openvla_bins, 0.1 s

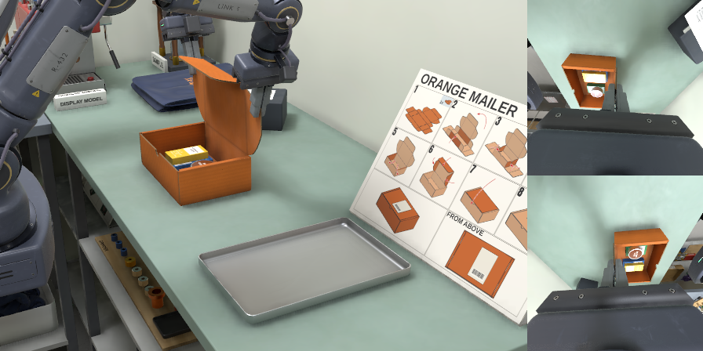R -11 -126 1336, -15 71 68, -89 20 -41, 2. L -155 -241 1592, 18 98 11, 89 -20 41, 2. Base. Camera 625, 0 -91 -41

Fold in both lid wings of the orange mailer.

122 129 126 128 151 137 1 122 129 124 128 106 116 0 128 128 128
